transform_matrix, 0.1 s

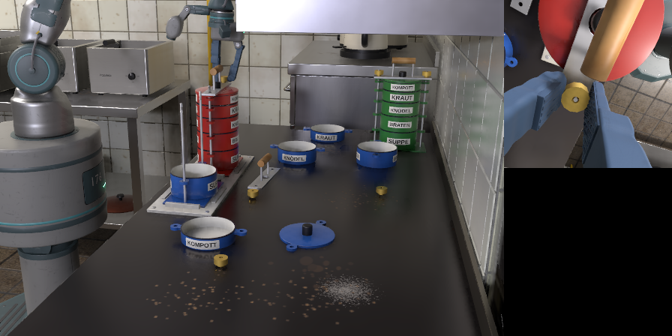R 481 126 237, -7 -1 -100, -100 -1 7, 23. Base. Camera 770 -1426 505, -12 94 -32, 99 13 0
matrix: 0.009 -0.998 -0.067 0.481 -1.000 -0.009 -0.005 0.126 0.005 0.067 -0.998 0.237; gripper: 0.023
base: 0.000 0.000 0.000

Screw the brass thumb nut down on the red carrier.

matrix: -0.506 -0.860 -0.060 0.483 -0.862 0.505 0.039 0.132 -0.003 0.072 -0.997 0.238; gripper: 0.014
